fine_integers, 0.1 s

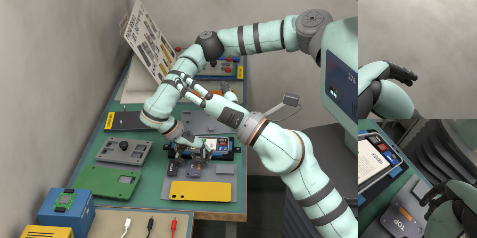R 437 -167 33, -1 -1 -100, -95 32 0, 35, tips 13 7 94, 13 72 95, 5 37 62. L 483 128 452, 16 -97 17, -89 -22 -39, 81, tips 13 10 103, 18 -89 104, 3 -89 105. Base. Camera 684 902 872, -16 -83 -53, -98 22 -4
43723,-16684,3323,18300,-25434,9,3538,1269,665,9407,1273,7230,9502,490,3696,6238,48259,12811,45197,10158,-13022,17276,8060,1268,1026,10333,1784,-8897,10428,343,-8946,10526,0,0,0

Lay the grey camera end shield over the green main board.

43955,-16463,2777,18315,-25485,21,3637,1280,571,9440,1244,7293,9537,491,3724,6256,48255,12795,45196,10164,-13028,17267,8060,1267,1024,10334,1784,-8896,10429,343,-8945,10527,-17,-9,1
